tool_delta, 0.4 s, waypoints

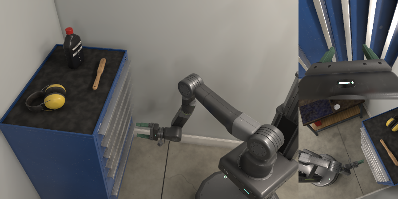R -78 1298 1085, -99 0 16, 0 -100 0, 90. Camera 1362, -1 69 72, 100 1 0

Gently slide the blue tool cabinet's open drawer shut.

R500500490500500500500
